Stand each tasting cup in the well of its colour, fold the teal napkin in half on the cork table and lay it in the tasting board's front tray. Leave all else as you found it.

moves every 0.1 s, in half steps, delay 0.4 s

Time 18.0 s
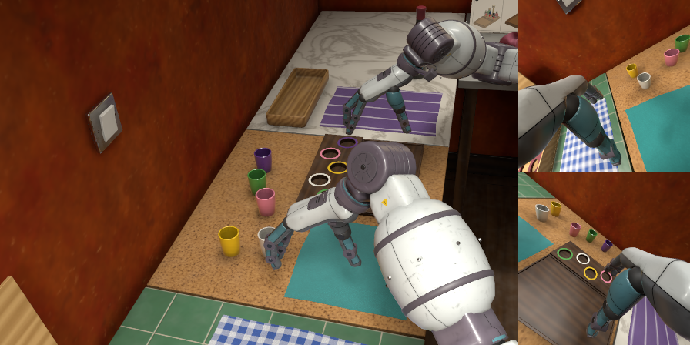C535 R558698572500600501402500518119t521486652i530630654m506630655e655695641 L510689448501600500598499482119t522514652i530370654m506370654e580686350

hold
R500496500 L500496500
R500486500e504478505 L500486500e499504508
R500474500e507460505 L500474500e499500514
R500462500e510448505 L501462502e500490516
R502456499e507446502 L502454499e500478516
R500446500e504442502 L502446499e499472517
R500444500e504442502 L500444500e499468514
R500446500e504446502 L500448500e501466513
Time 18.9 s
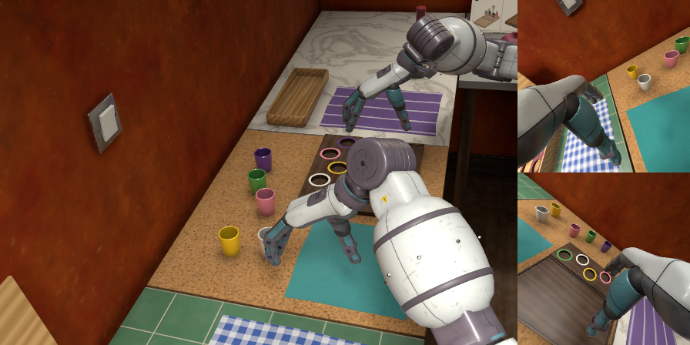C535 R558695572500600501402500518119t521486652i530630654m506630655e655691641 L510687448501600500598499482119t522514652i530370654m506370654e580686352

R500450500e506448500 L498448501e501464513
R500452500501500502500e506448500 L500452500500500503500e502464509
R500454500e506450500 L500454500e502464509
R500452500e506452500 L500454500e502464509
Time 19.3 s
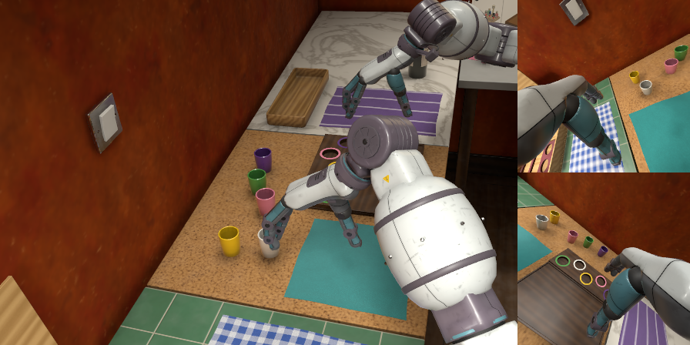C535 R558684572500600501402500518119t521486652i530630654m506630655e656680642 L510676448501600500598499482119t522514652i530370654m506370654e580681355

R500452500e504450499 L500452500e501460510
R500454500e506450500 L500454500e502460509
R500454500e506450500 L500454500e502460509
R500450500e506448500 L500452500e502460509
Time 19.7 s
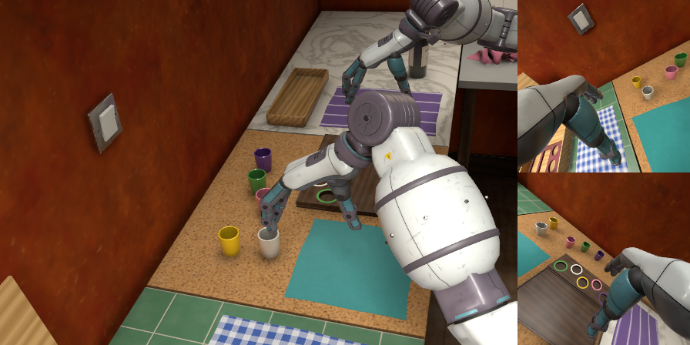C535 R558674572500600501402499518119t521486652i530630654m506630655e656669641 L510666448500600500598500482119t522514652i530370654m506370654e580674357

R500452500e506448500 L500454500e502460509
R500454500e507450499 L500454500e502460509
R500456500e507450499 L500456500e504462510
R500456500e507448499 L500454500e505460509
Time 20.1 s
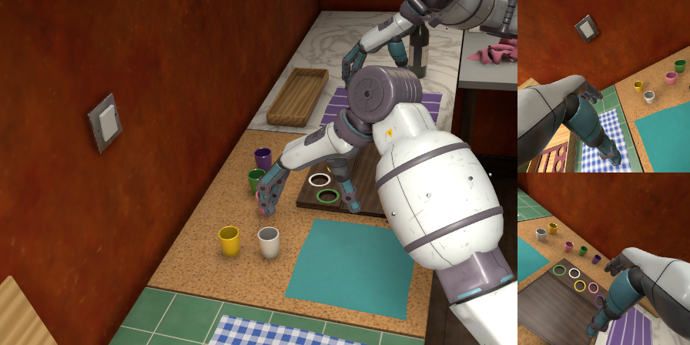C535 R558664572499600501402499518119t521486652i530630654m506630655e657659641 L510656448500600500598500482119t522514652i530370654m506370654e580666359

R500458500e509448498 L500458500e506464510
R500464500e511450498 L500466500e511466509
R499474498e514454498 L500476500499500498500e514472507
R500492500499500498500e513472499 L500492500e509488508
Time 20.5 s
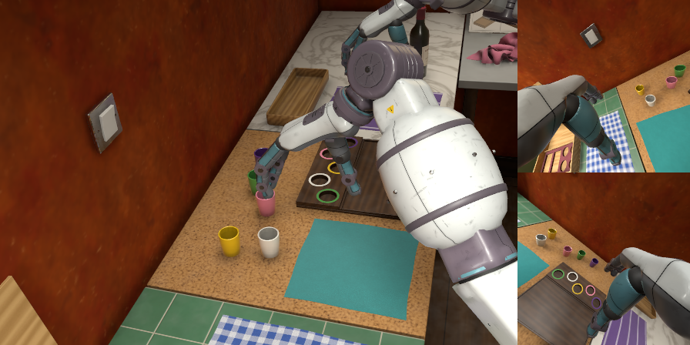C535 R558655572499600501402499518119t521486652i530630654m506630655e658648641 L510646448500600500598500482119t522514652i530370654m506370654e581658361

R500502500 L498504501e504504507
hold
L497496500500500500500
hold
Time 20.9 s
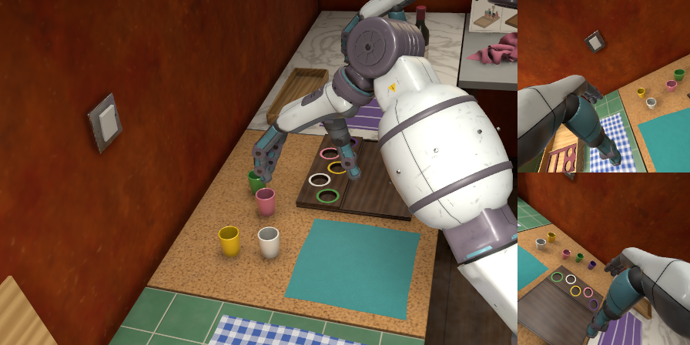C535 R558647572500600501402499518119t521486652i530630654m506630655e660638641 L510639448500600500598500482119t522514652i530370654m506370654e583651362

hold
hold
Li501500500
Li502500500m501500500
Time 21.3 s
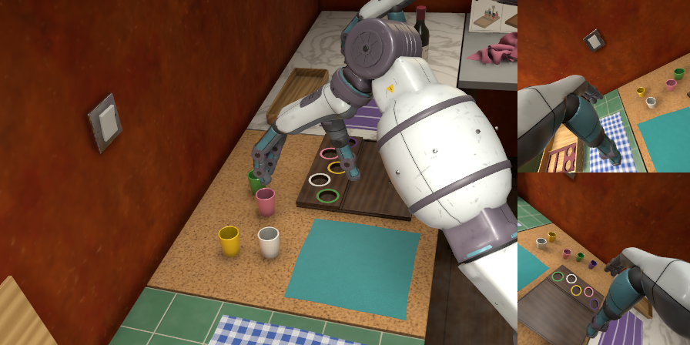C535 R558648572500600501402500518119t521486652i530630654m506630655e661637641 L510640448501600499598499482119t522514652i530370654m506370654e584651363

L500498500i503500500m502500500
Lm503500500
hold
Li501500500
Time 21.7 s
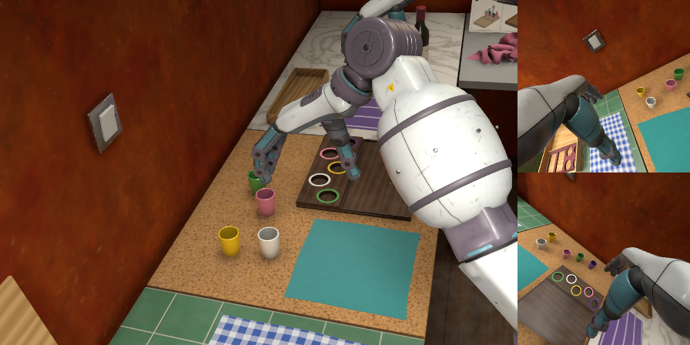C535 R558648572500600501402500518119t521486652i530630654m506630655e661637641 L510640448501600499598499482119t522514652i530371654m506370654e584651363

hold
hold
hold
Ri501500500
Ri502500500m501500500
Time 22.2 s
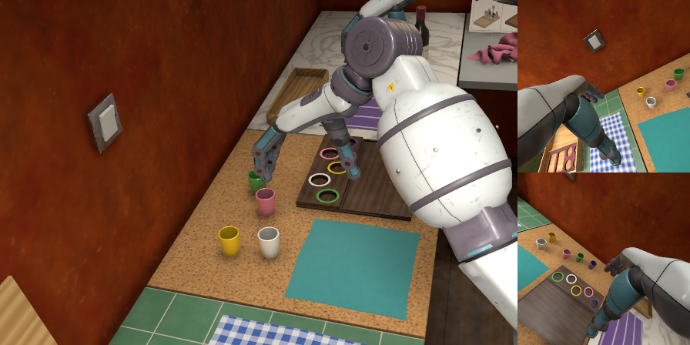C535 R558648572500600501402500518119t521486652i530630654m506630655e661637641 L510640448501600499598499482119t522514652i534371654m509370654e584651363

Ri503500500m503500500
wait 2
Rm501500500
R500500500i501500500
hold
R495504497t500502501i501495501m500497500 L497504505t500498501i500505501m500503500
R481514490500498500500t500506501i500491501m500494500 L486518515500504500500t500494501i500509501m500506500
R463528482500494500500t500509501i500489501m500491500 L472538529500508500500t500491501i500511500m500509500
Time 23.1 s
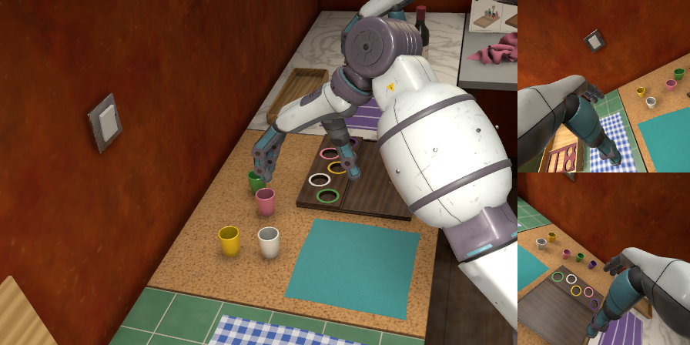C535 R558648572500600501402500518119t521486652i533629654m509630655e661637641 L510640448501600499598499482119t522514652i534371654m509370654e584651363

R440546470500490500500t500511501i500489500m500489500 L456562547500512500500t500489501i500511500m500511500
R423558461500488500500t500511501i500490500m500489500 L446576560500516500500t500489501i500510500m500511500
R415564457500488500500i500490500m500489500 L442584564501518502500i500510500m500511500
R414564456498488501500t500504499i500489500m500489500 L442582564501518502500i500511500m500511500
R418564455500488503500t500501498i500496500m500489500 L442582564501518502500t500499498i500505500m500511500
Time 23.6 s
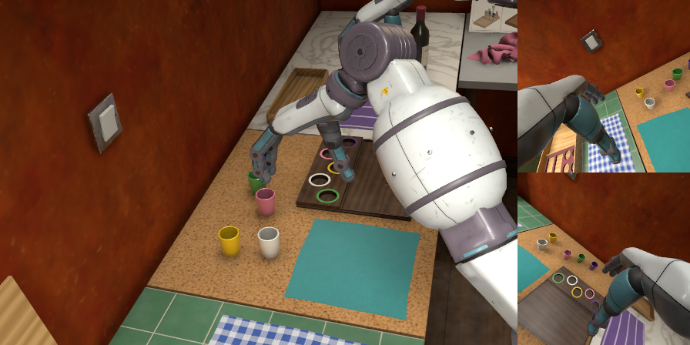C535 R555650570500600501401500516112t521490653i534620655m509625654e658639639 L508643451501600499598499480111t522510653i533380655m509375654e583653365

R419562456500488503500t500504499i500496500m500495500 L442580564501516502500t500495499i500504500m500505500
R417564456500488503500t500508500m500496500 L442582564503516503500t500492499m500504500
R415564457500488503500t500502500i500501500m500499500 L442582564503518503500t500498500i500501500m500501500
R415564457500488503500t500504501i500497500m500496500 L442584564501518504500t500497500i500504500m500504500
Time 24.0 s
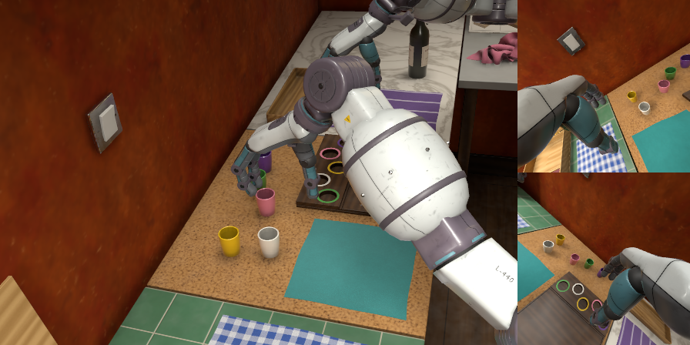C535 R539663561501600500400501508086t522502654i534607655m509611654e645647631 L496659463501600499595498468086t522498654i533393655m509389654e581659374

R417562456500488503500t500501500i500499500m500499500 L442582564501518504500i500501500m500501500
R417564456500488503500t500503500 L443582566501516502500t500495500e486508563
R417564456500488503500 L442582564501516502500t500498500
R417564456500488503500t500503500 L442582564501516504500t500493500i500503500m500503500
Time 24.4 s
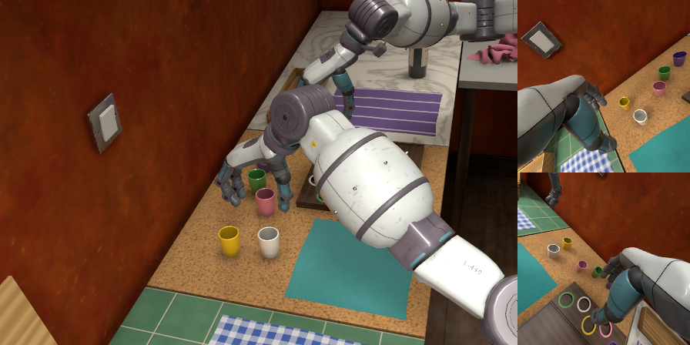C535 R522676552501600501400501499076t522508654i534604655m509604655e633654621 L484675476502600500590498457075t522492653i533396655m509396654e578664386

R415562457498488504500t500501500i500499500m500499500e451524434 L448576559503516503500t500498500i500499500m500499500
R415562457498488504500t500507500i500496500m500496500 L460558545503512503500m500499500
R425558459500488503500t500500499i500500499m501500500 L472536529500508503500
R443544468500490503500t500501500i500501500m500501500 L488516513500504503500
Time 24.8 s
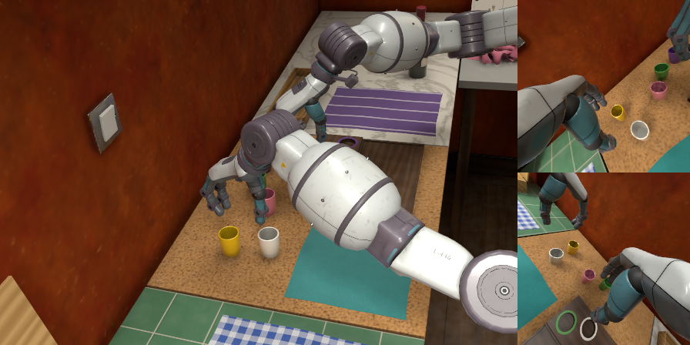C535 R505689543501600501400501491073t522510654i534603655m509603655e622659610 L472692489501600499584498446071t522489653i533398655m509397654e574665400

R463524479 L495502504
R483510493
hold
hold
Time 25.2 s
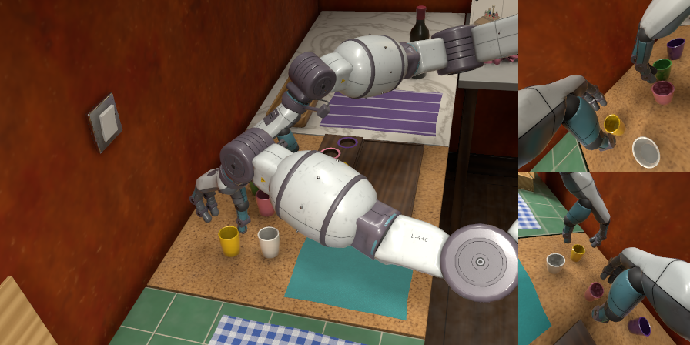C535 R489702535501600500402501482066t522514654i534601655m509601655e611662596 L463705499501600500579499439069t522487653i533397655m509397654e572664413

hold
R501514504t500502500i500498500m500497500
R501526507t500504500i500495500m500495500
R502540509
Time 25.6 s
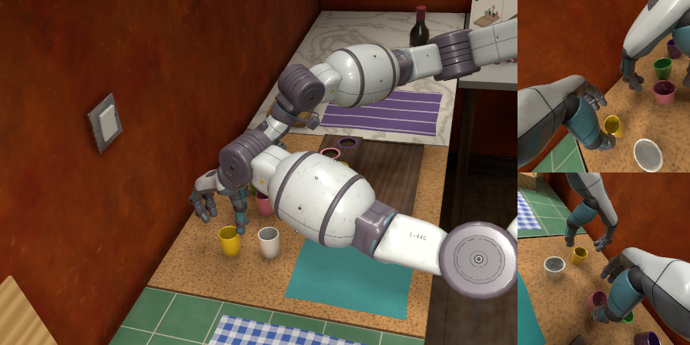C535 R484705532500600500402500480070t522513654i534603655m509603655e608662592 L463705499500600500579500438070t522487653i533397655m509397654e572664414

R500540506t500504500i500495500m500495500
R500538503t500504500i500495500m500495500
R498530501i500495500m500495500
R500518500t500504500i500494500m500495500
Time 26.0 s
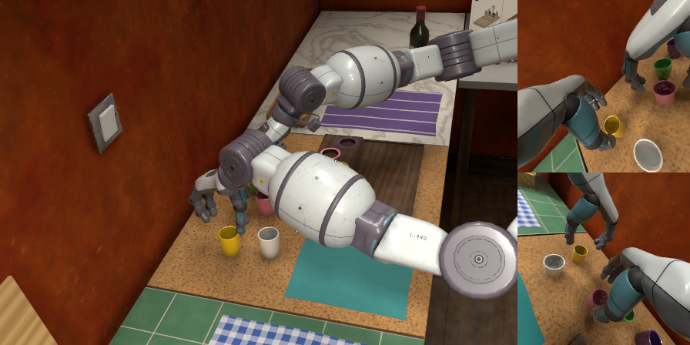C535 R484708533500600500402500480066t522514654i534601655m509601655e609663592 L463705499500600500579500438070t522487653i533397655m509397654e572665414

Rt500504500i500494500m500495500
Rt500504500i500494500m500495500
Rt499505500i500494500m500495500
Rt499505500i500494500m500495500
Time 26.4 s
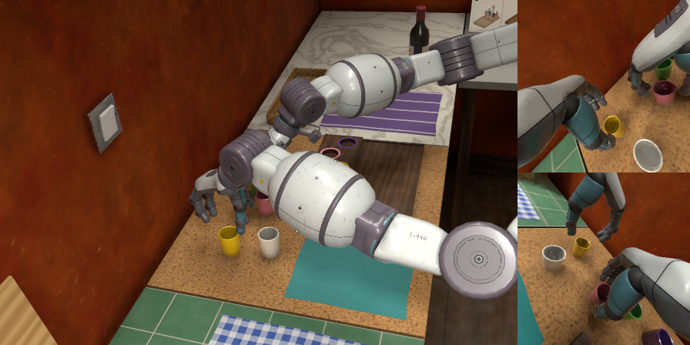C535 R484715533500600500402500480056t522519654i534595655m509594655e610666591 L463705499500600500579500438070t522487653i533397655m509397654e572665414

Rt500505500i500494500m500495500
Rt500501500i500494500m501500500
Rt500503499i500498499m500499499
Rt500509498i499497499m500496499
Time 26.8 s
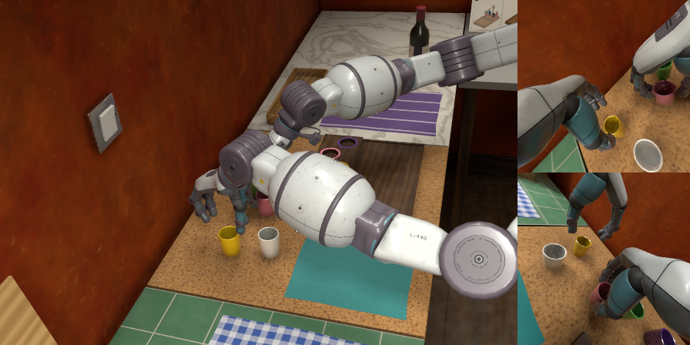C535 R484716533500600500402500480045t522523654i534588655m509588655e611666591 L463705499500600500579500438070t522487653i533397655m509397654e572665414

Rt501515497i499495498m499494498
R501496502m500494498
R501480502i499494499m500493498
R505458506e501490510
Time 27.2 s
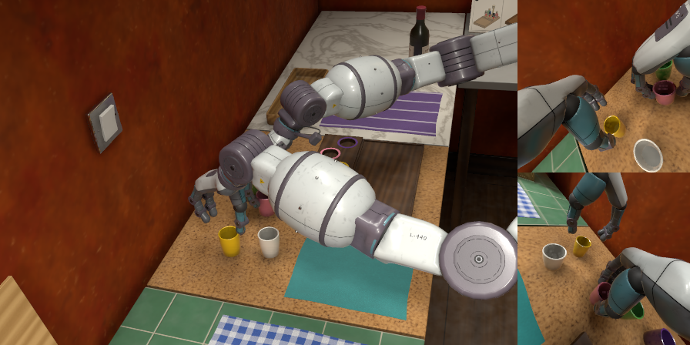C535 R484716533500600500402500480041t521524654i534583655m509587655e611666591 L463705499500600500579500438070t522487653i533397655m509397654e572665414

R521434524500502500500e512484529
R541428547500504500500t501514498i499493498
R559446571500506500500t501515497i499492498m500492498
R572476583499508498500t501517497
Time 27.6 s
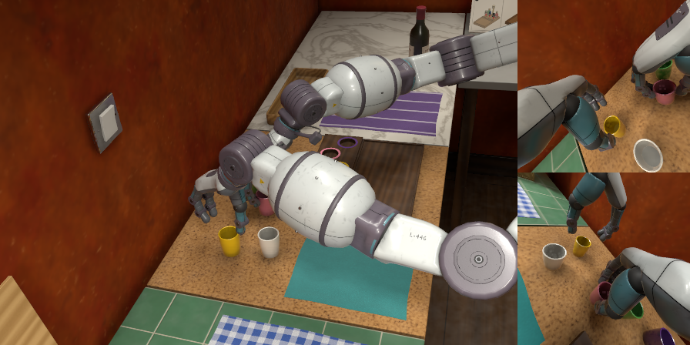C535 R484715534500600500402500480038t521526653i534583655m509586654e611666592 L463705499500600500579500438070t522487653i533397655m509397654e572665414

R578498589499508498500t501518496i499492498m499491497
R576500590500508497500
R577500592500508497500e583496568
R579500590499508498500
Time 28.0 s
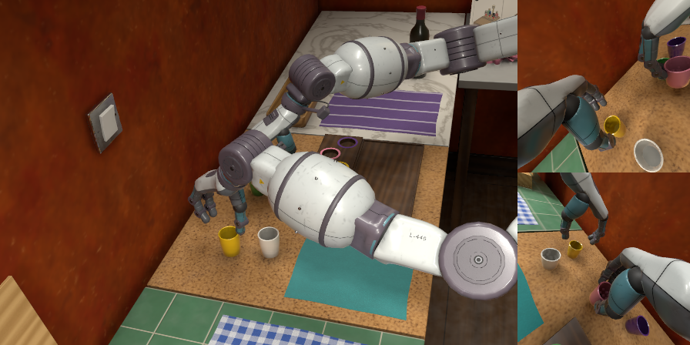C535 R491702542499600500402499482038t521526653i533583655m509586654e616662601 L463705499500600500579500438070t522487653i533397655m509397654e572664414

R579504590499510498500
R576500590500510500500
R573506587500508497500
R568512578500506497500
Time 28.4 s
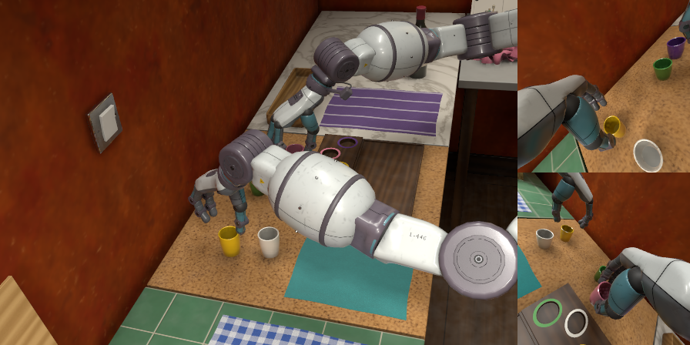C535 R506701560499600500401499488037t521527653i534583655m508586654e633661617 L463705499500600500579500438070t522487653i533397655m509397654e572665414

R546524553499504498500
R522534526
R505528506
R500510503502502499500
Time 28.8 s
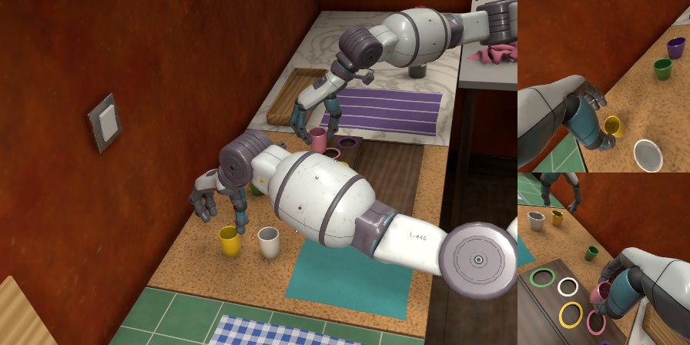C535 R522702578499600500400499495037t521527653i534583655m508586654e651658630 L463705499500600500579500438070t522487653i533397655m509397654e572665414

hold
hold
hold
hold
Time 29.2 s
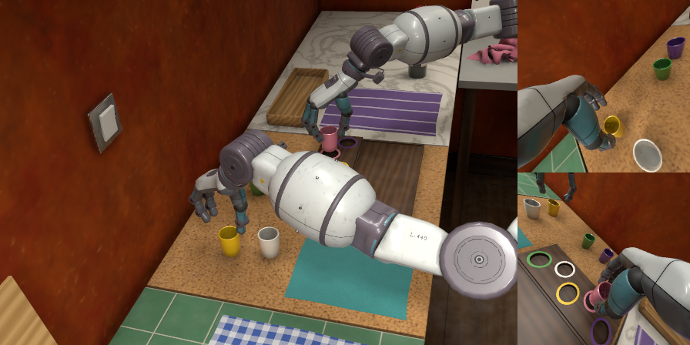C535 R528707586500600499400500496037t521527653i533583655m508586654e659657633 L463705499500600500579500438070t522487653i533397655m509397654e572665413

R502510499 L498514501t500497500i500503500m500503500
R502518499 L496528501t500495500i500505500m500505500
R502526499 L496544501
R500526500 L496546501t499496500i500505500m500505500
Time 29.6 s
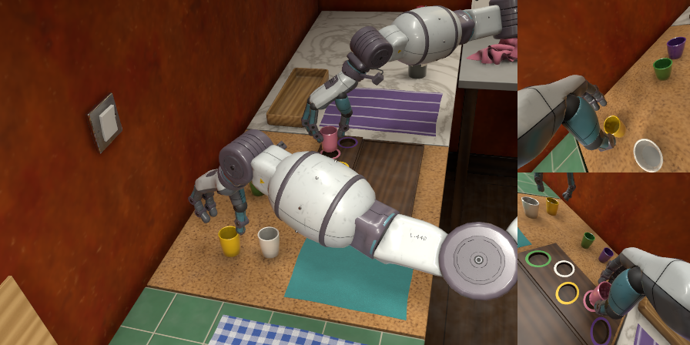C535 R528707586500600500400500497037t521527653i533583655m508586654e659657633 L463705499500600500579500438070t522487653i533397655m509397654e572665413

R500526500 L498544501t499496500i500505500m500505500
R500520500 L498534501i500505500m500505500
R500510500 L500520500t500501500i500505500m500505500
Li500505500m500505500
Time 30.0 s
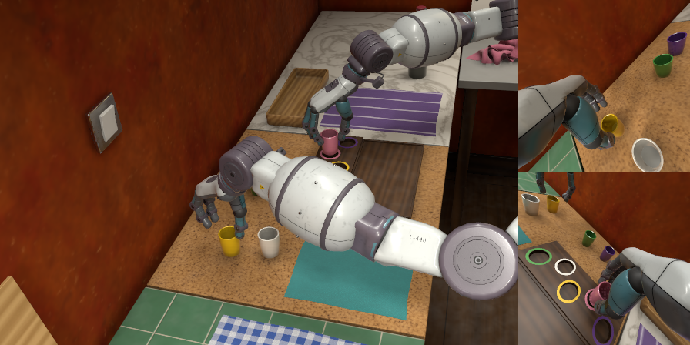C535 R529710586500600500400500497037t521527653i533583655m508586654e659658633 L462710499500600500578500438062t522483653i533401655m509401655e572666415

Li500505500m500505500
Li500505500m500505500
Li500505500m500505500
Li500505500m500505500
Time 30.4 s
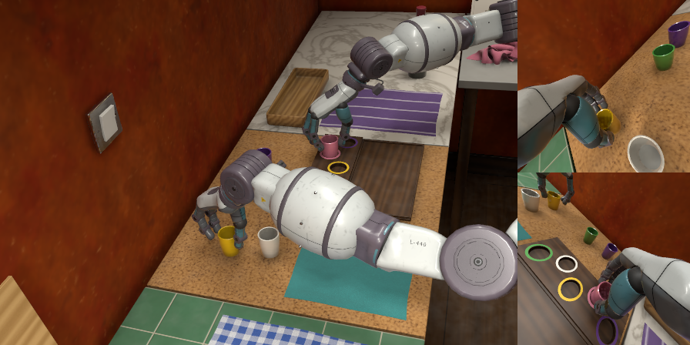C535 R529714585500600500400500497037t521526653i533583655m508586654e660659632 L462717499500600500579500438053t521480653i533407655m509406654e573668416

Li500505500m500505500
Li500505500m500505500
Li500505500m501505500
Li500505500m501505500
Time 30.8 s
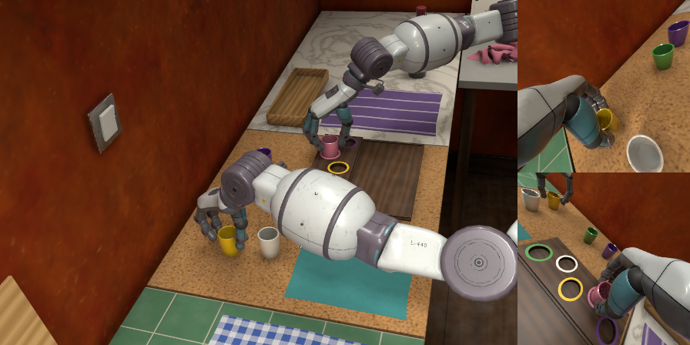C535 R529714585500600500400500497037t521526653i533583655m508586654e660659632 L462717499500600500579500438049t521482653i533413655m509413654e573669416

Li500505500m500505500
Rt501513498i499494498m500494498 Li501500500m500505500
R500506500t500504499i500498499m500498499 Li500499500m500505500
Rt500499500i500501500m500501500 L500496500m500505500
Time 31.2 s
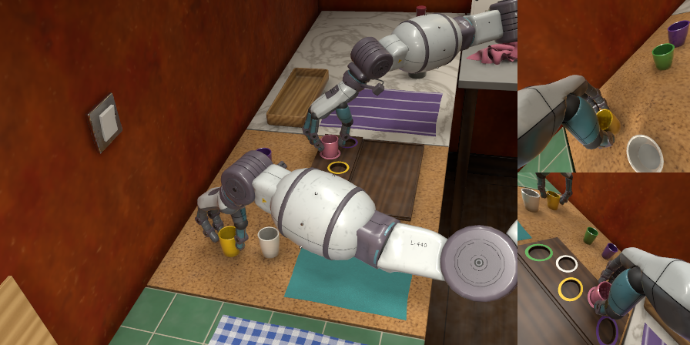C535 R529714585500600500400500497037t521526653i533583655m508586654e660659632 L462717499500600500579500438043t521482653i533418655m509419655e573669416

L501482502t500492499i499504499m500501499
R500502500i500501500m500501500 L504464505t501485499i499507499m499503498
R500498500t500499500i500501500m500501500 L519440518500498500500t501480498i499509498m499505497
R501492502t500497500i500503500m500503500 L537428537500494500500t501481498i499509498m499508497e495488491
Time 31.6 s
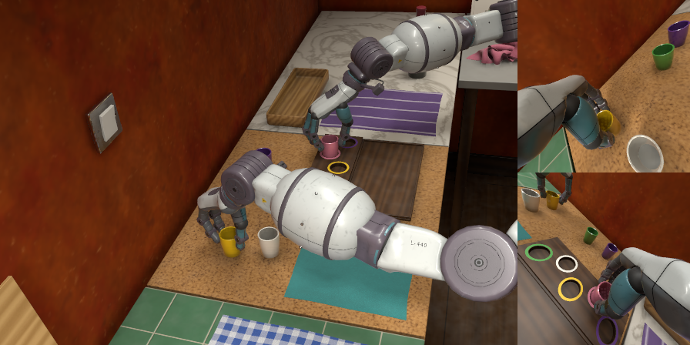C535 R529714585500600500400500497038t521526653i533583654m508586654e660659632 L462717499500600500579500438041t521483653i534420655m509424655e573669416

R501480502t500494500i500509500m500507500 L559444555500492500500t501481497i499510497m500509496e502500499
R501462502t500491500i500513500m500510500 L572472567500490500500e508514509
R498438504t500490500i500514500m500511500 L580494576500490497500e514526519
R495422512t500492500i500511500m501510500 L580498579500488497500e512526526
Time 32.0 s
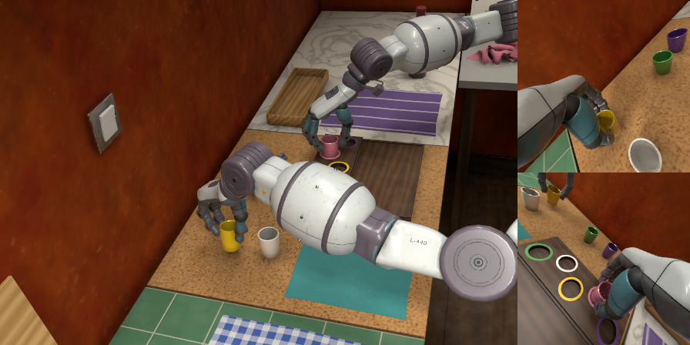C535 R529715585500600500400500497041t521524653i534585654m508587654e660659632 L463711501500600500579500439038t521480653i533421655m509424655e573667415

R488430537t500496500 L580498579500488500500
R480454565500502500500t500499500 L581502578500488500500
R471478589 L580502576499490498500
R468488597500504500500t500501500 L580500579499490498500
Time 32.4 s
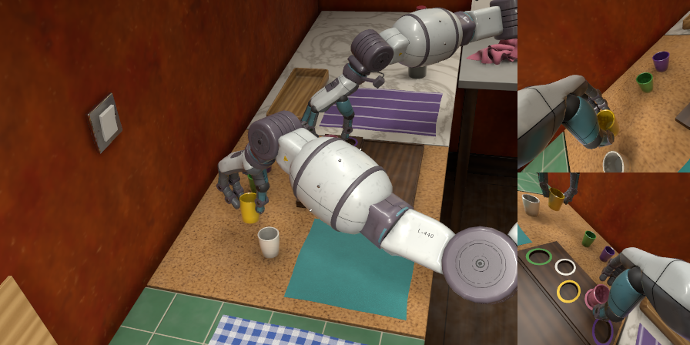C535 R529707586500600500400500497061t521516653i534597655m508597654e659657633 L477703514500600500583501444037t521480653i534421655m509424655e574670416

R468496600 L580502579499490498500
R468494600500504500500 L578500578500488500500e513516552
R468494597 L580498576500488500500e512512553
R470494593 L580500576500490500500
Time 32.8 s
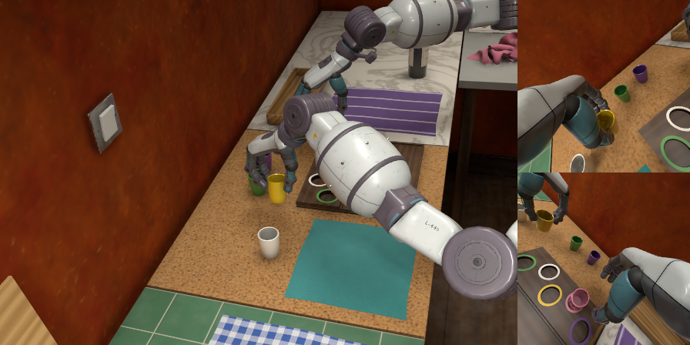C535 R525697597500600500400500498071t521512653i534603655m509603654e658651635 L493702530500600501587501451037t521480653i534421655m509424654e577675423

R475496572501502502500 L580502576499490498500
R482498550e491474505 L580502576499490498500
R493498525501502502500e497470508 L577506573500490500500
L566512564500490500500
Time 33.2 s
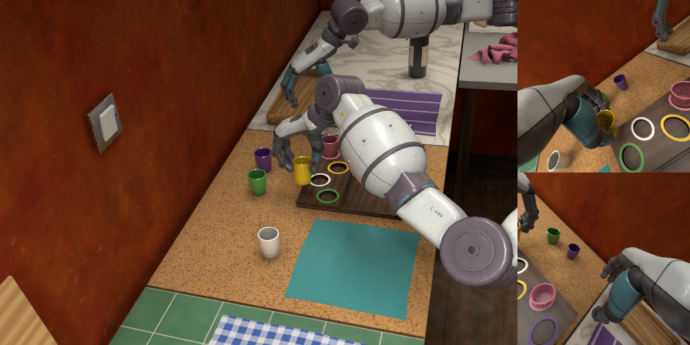C535 R518695618501600500400501500070t521513653i534603655m509603654e655649635 L509703546500600501591501459037t521480653i534421655m509424654e580679433

R502500499 L545524543t503481497
L523532520
L504524505
L500508500500500500500
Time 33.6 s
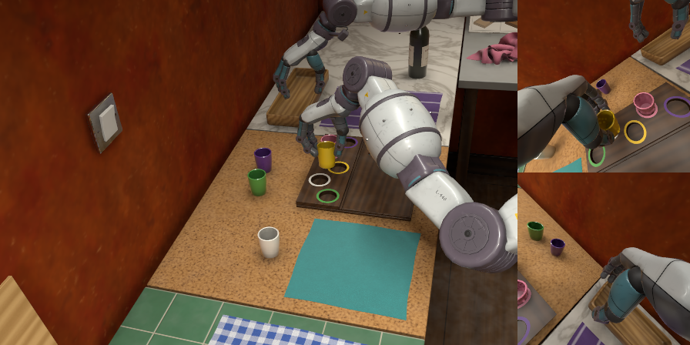C535 R514695629500600500400500501070t521513653i534603655m509603654e653645635 L525703562500600501594500466037t521480653i534421655m509424654e584682446

L500500500
hold
hold
hold
